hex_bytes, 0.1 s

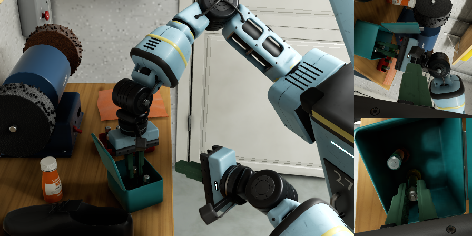R -93 707 966, 0 100 0, -87 0 -49, 13. L 21 557 778, -72 21 67, -16 -98 14, 0. Camera 758, 1 50 87, 100 -2 0

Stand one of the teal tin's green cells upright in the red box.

8017FF78F800800800FFE800800800800800800FF2
